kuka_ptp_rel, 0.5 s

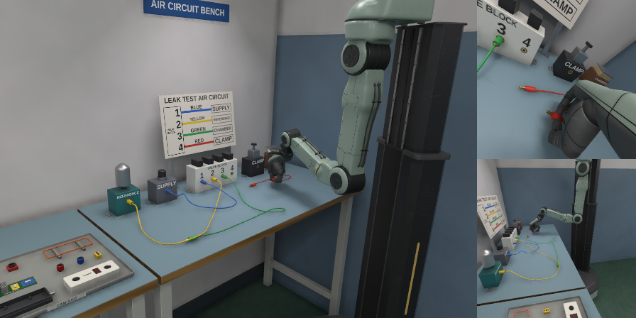R joints 70 -3 112 -7 -76 10, 233 -436 848, -3 5 -100, 16 -99 -5, 0, tips 22 44 127, 25 70 130, 8 53 76, -14 52 68. Torso joints 702. Base. Camera 616 1113 1413, -13 -95 -28, -99 12 3

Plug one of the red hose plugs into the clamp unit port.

PTP_REL {A1 -4.24, A2 -4.19, A3 -0.67, A4 -0.07, A5 7.35, A6 -3.28}
